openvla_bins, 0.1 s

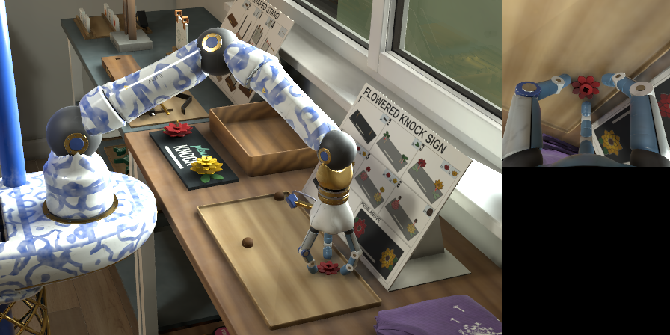R 156 192 1627, -2 89 46, 88 -20 42, 54, tips 0 -35 146, 30 18 147, -30 18 147. Base. Camera 930, 2 -89 -46

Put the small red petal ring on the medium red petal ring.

128 128 128 128 128 128 67 128 132 128 125 126 128 131 126 128 128 128 128
